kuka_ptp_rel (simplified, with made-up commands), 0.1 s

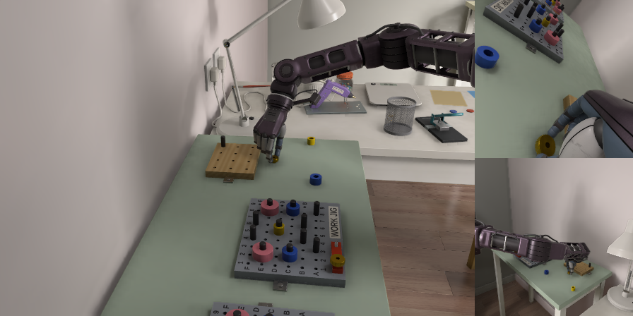R joints 84 60 -101 68 131 -60 -77, 522 -317 17, 0 0 -100, 35 94 0, 12, tips 13 21 104, 13 55 104, 6 37 61, -8 34 55, -18 33 49. Torso joints 585. Base. Camera 403 672 538, 18 -87 -47, -98 -19 -3

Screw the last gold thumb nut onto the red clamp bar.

PTP_REL {A1 -0.17, A2 -0.06, A3 0.01, A4 0.02, A5 0.01, A6 0.17, A7 -0.04}
GRIP(12.8)
SET_index({index_x 0.5, index_y 4.6, index_z 0.1})
